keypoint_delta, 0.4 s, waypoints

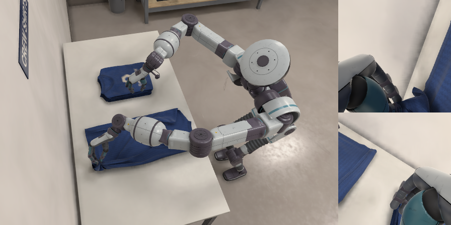R -124 1361 1125, 0 100 0, -98 0 -20, 38, tips 21 29 153, 30 87 154, 6 87 154. L -307 1415 651, -2 72 -69, 98 16 13, 0, tips 22 -51 151, 30 -69 155, 5 -68 153. Base. Camera 1509, 5 82 57, 100 -6 0

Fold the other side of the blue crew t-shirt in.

R501500501495500498504500500t500500500i500500500m500502500 L491539537498472475498472477t502485494i499514495m501503499 B500500500
